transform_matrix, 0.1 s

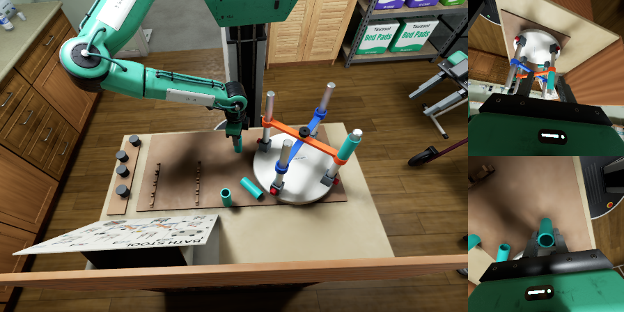R 397 -88 83, 0 0 -100, -95 30 0, 31. L 517 398 315, 8 -64 -76, 99 13 0, 50. Base. Camera 916 -107 766, -54 0 -84, 8 100 -5
right matrix: -0.304 -0.953 -0.003 0.397 -0.953 0.304 0.004 -0.088 -0.003 0.004 -1.000 0.083; gripper: 0.031
left matrix: -0.100 0.992 0.083 0.517 0.757 0.130 -0.640 0.398 -0.645 -0.001 -0.764 0.315; gripper: 0.050
base: 0.000 0.000 0.000

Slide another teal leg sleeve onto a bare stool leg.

right matrix: -0.304 -0.953 -0.001 0.397 -0.953 0.304 0.005 -0.088 -0.004 0.003 -1.000 0.089; gripper: 0.027
left matrix: -0.100 0.992 0.083 0.517 0.757 0.130 -0.640 0.399 -0.645 -0.001 -0.764 0.315
